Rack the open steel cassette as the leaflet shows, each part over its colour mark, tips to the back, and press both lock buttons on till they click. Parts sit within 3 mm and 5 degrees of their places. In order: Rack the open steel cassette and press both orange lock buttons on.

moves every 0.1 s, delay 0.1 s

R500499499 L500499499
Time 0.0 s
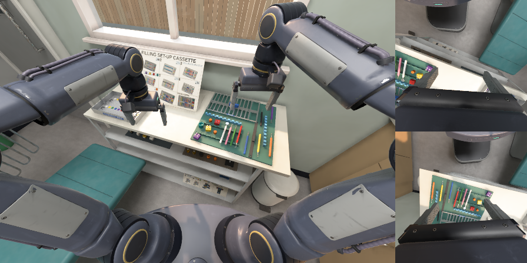C550 R544581343500600500400500502110e574535272 L454599342500600500400500502110e425534270 E501551

B500500497
B501501491
B503503481
B504504472
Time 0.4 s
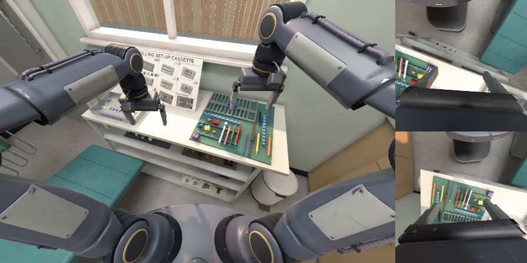C550 R543581343500600500400500502110e574535272 L454599342500600500400500502110e424534269 E501551

B504505463
B505506454
B507508446
B508509439
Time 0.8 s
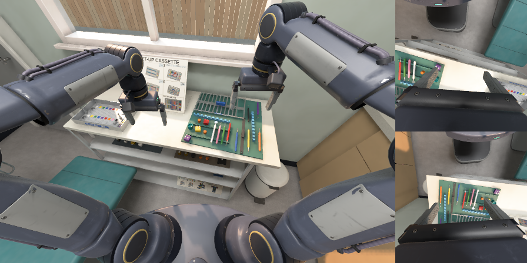C550 R543581343500600500400500502110e573535273 L454599342500600500400500502110e424534268 E501551

B509509434
B509509429
B510510424
B510511421
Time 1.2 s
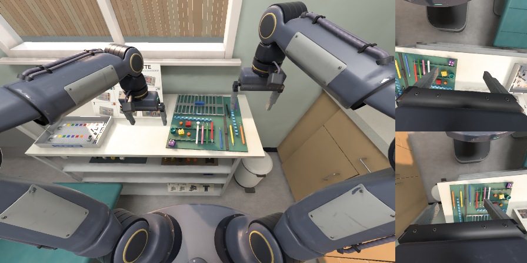C550 R544581343500600500400500502110e573535274 L454599342500600500400500502110e424534267 E501551

B510510422
B510510421
B511511421
B510511422
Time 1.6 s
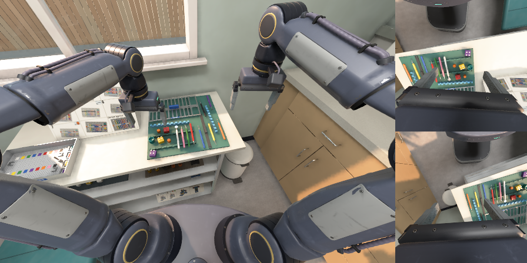C550 R543581343500600500400500502110e573535274 L454599342500600500400500502110e424534267 E501551

B509510427
B509509428
B509509434
B508508441
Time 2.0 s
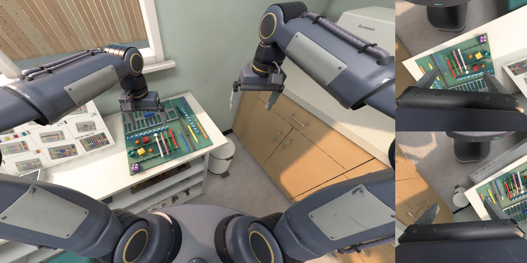C550 R544581343500600500400500502110e574535273 L454599342500600500400500502110e424534268 E501551

B507507447
B506506455
B504505464
B503504473
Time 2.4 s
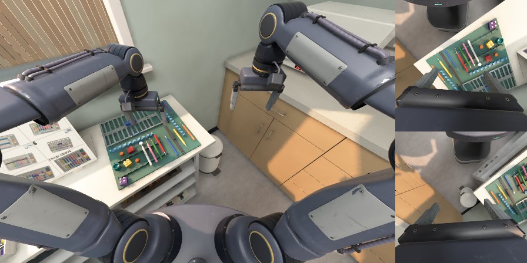C550 R543581343500600500400500502110e574535272 L454599342500600500400500502110e424534269 E501551

B502503483
B501501492
R500500499 L500500499
hold
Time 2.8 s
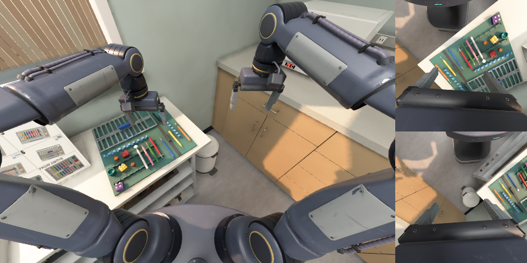C550 R544581343500600500400500502110e574535272 L454599342500600500400500502110e425534270 E501551

hold
hold
E513500
E539500
E573501
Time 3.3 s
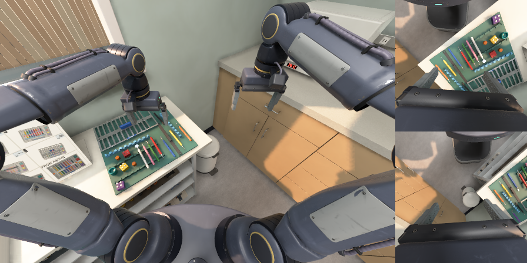C550 R546581342500600500400500505110e575535270 L457599344500600500400500505110e426534272 E503551

E604501
E624502
E629501
E619501
